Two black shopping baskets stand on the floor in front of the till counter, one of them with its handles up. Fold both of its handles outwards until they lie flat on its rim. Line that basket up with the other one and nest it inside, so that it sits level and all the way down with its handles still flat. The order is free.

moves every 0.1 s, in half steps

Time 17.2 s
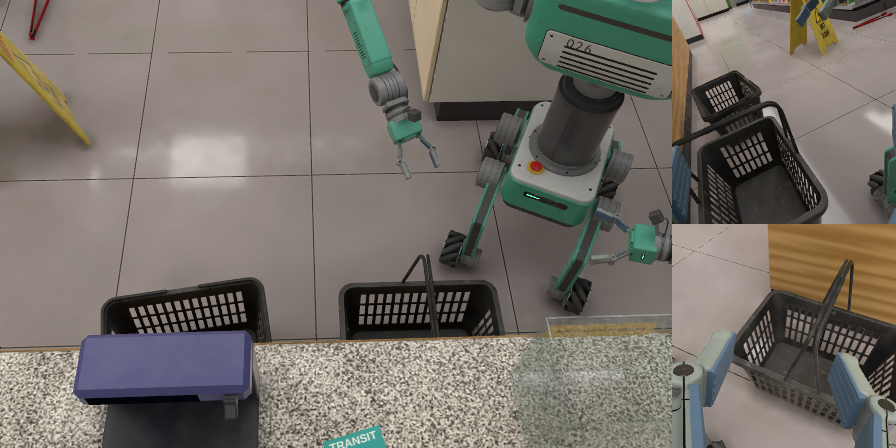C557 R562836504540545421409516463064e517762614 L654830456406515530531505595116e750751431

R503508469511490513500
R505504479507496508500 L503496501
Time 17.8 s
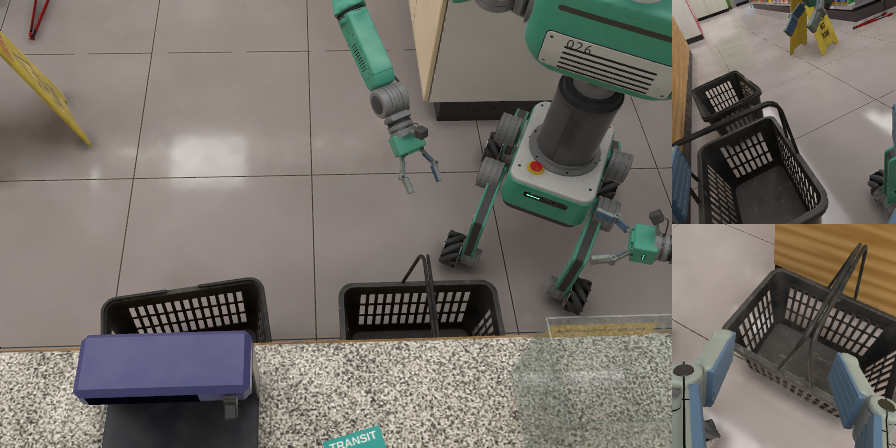C557 R563839496540556427410511459064e513762602 L654830456406515530531505595116e750751432

R506514455512500515500e494536457
R507520431514504518500
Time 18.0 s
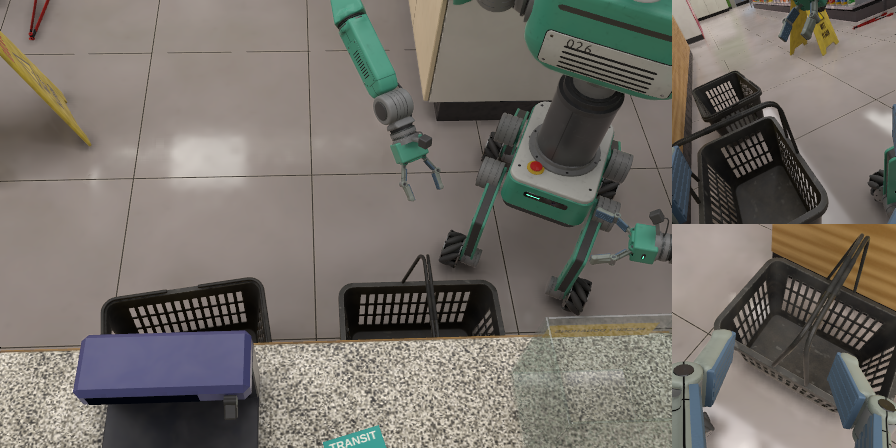C557 R564841490537562431409508459064e512766598 L654830456406515530531505595116e750751432

R509524419511512517500
R509520419508520514500
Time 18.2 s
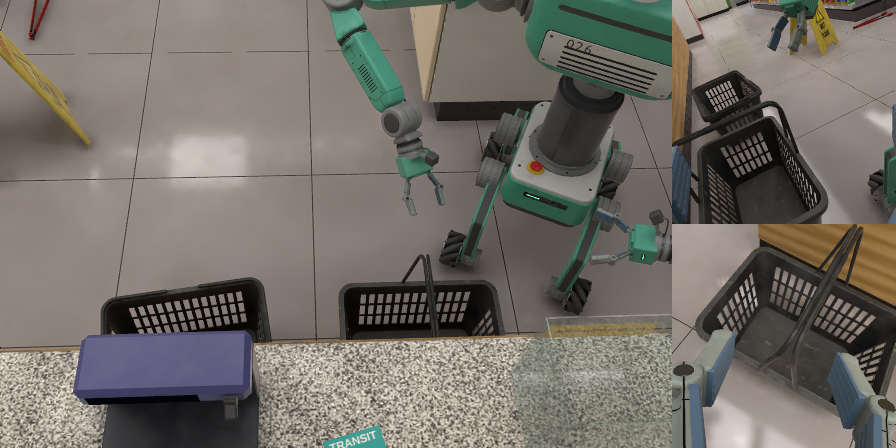C557 R564844482529567431407504464064e512771589 L654830456406515530531505595116e750751432

R508520422504526511500
R507518424499532509500
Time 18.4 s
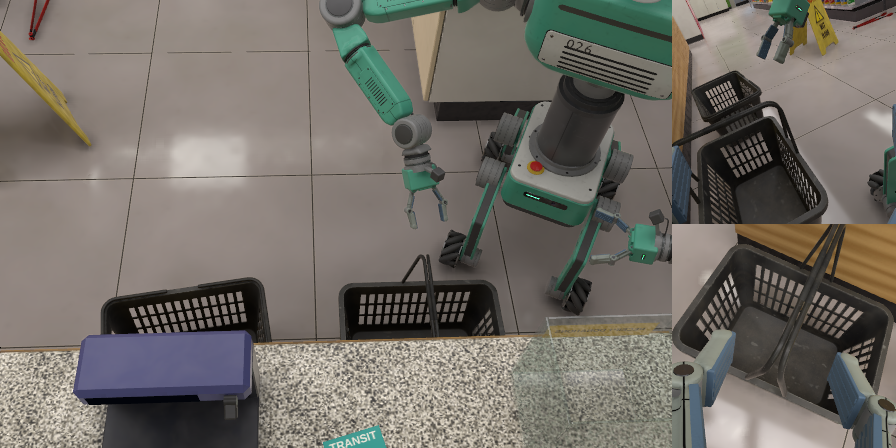C557 R565847473520569430403501474064e513777580 L654830456406515530531505595116e750751431

R506518429496534506500
R506514440494532502500
